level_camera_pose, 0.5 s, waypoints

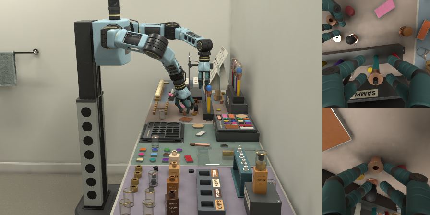R 129 573 2001, 26 94 23, -65 0 76, 23, tips 18 -21 131, 19 19 131, -19 14 130, -19 -15 130. L 230 464 2100, 0 100 0, 20 0 98, 35, tips 19 26 131, 19 -26 131, -19 -25 131, -19 26 131. Base. Camera 1424, 0 27 96, 100 2 0
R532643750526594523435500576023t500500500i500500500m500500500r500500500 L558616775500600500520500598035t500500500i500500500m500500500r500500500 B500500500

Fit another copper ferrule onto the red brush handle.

R532641750526594523435500576021t500502500i500499500m500504500r500496501 L552610777499600500523500597023t500496500i500506499m500504500r500496500
